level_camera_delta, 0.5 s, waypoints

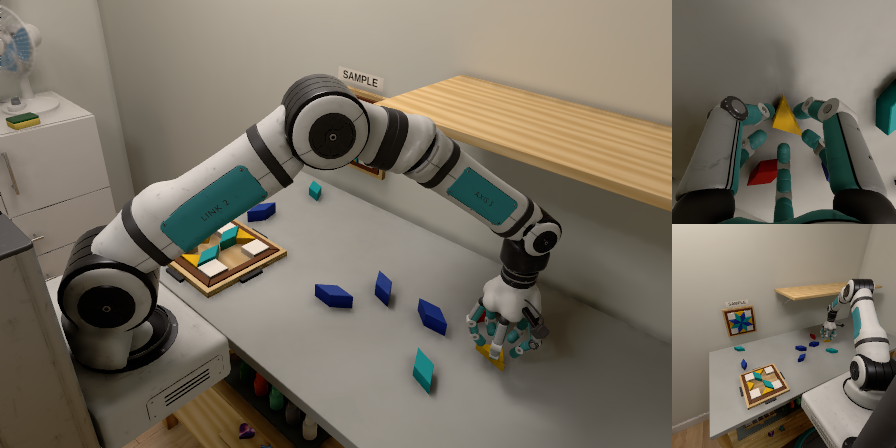R 337 675 692, 0 100 0, -70 0 71, 47, tips 0 -32 147, 30 -9 147, 19 25 147, -19 25 147, -30 -10 147. Base. Camera 722, 2 52 85, 100 -4 0

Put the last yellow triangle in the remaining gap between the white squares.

R501524498500500500499i499500500m500500500r500500500l500500500 B500500500
